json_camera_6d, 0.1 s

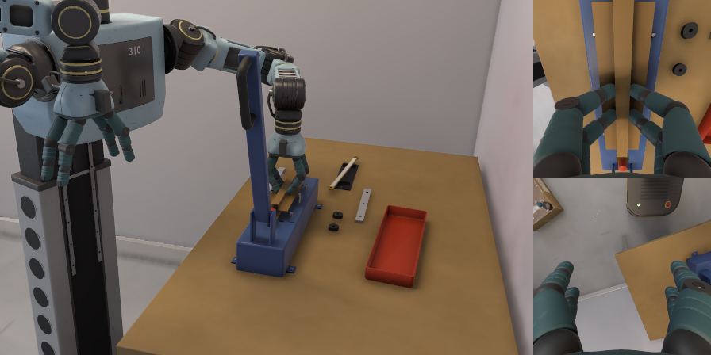R -280 -24 914, -3 92 38, 57 -30 77, 112, tips 19 -66 131, 19 66 131, -19 66 131, -19 -66 131. L 43 19 1349, -3 92 38, 96 12 -23, 12, tips 19 15 130, 19 -13 130, -19 -13 131, -19 15 130. Base. Camera 640, 3 -92 -38
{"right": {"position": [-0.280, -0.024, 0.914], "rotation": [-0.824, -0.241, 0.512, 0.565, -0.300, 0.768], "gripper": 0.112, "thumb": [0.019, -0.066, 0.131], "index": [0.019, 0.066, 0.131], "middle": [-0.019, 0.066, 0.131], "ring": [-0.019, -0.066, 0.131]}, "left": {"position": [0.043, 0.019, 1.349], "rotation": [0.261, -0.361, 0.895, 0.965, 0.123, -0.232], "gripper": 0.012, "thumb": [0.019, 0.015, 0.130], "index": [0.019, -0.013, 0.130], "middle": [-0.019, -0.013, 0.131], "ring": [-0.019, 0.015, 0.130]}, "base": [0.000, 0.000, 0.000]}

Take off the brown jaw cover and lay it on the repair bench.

{"right": {"position": [-0.280, -0.024, 0.914], "rotation": [-0.824, -0.241, 0.512, 0.565, -0.300, 0.768], "gripper": 0.112, "thumb": [0.019, -0.066, 0.131], "index": [0.019, 0.066, 0.131], "middle": [-0.019, 0.066, 0.131], "ring": [-0.019, -0.066, 0.131]}, "left": {"position": [0.047, -0.005, 1.349], "rotation": [0.261, -0.362, 0.895, 0.965, 0.124, -0.232], "gripper": 0.000, "thumb": [0.019, 0.006, 0.127], "index": [0.019, 0.001, 0.124], "middle": [-0.019, 0.001, 0.124], "ring": [-0.019, 0.000, 0.124]}, "base": [0.000, 0.000, 0.000]}
